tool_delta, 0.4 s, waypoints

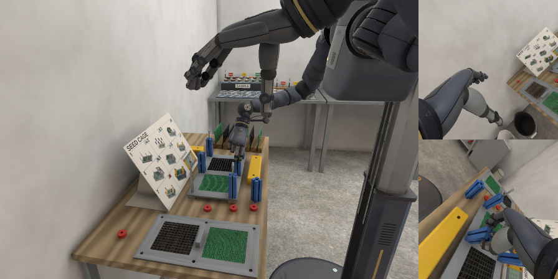R 111 537 1027, -17 99 3, -21 0 -98, 27, tips 14 24 125, 24 66 126, 6 66 126, -10 43 55, -22 42 51. L 33 96 395, -26 95 15, 83 30 -47, 96, tips 15 12 123, 21 -106 124, 4 -106 125, -13 -107 122, -28 -104 102. Base. Camera 647, -1 40 92, 100 3 0

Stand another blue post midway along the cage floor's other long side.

R497504472500501503520t500491500i500512500m500512500r500498506l501497503 L500500500 B500500500
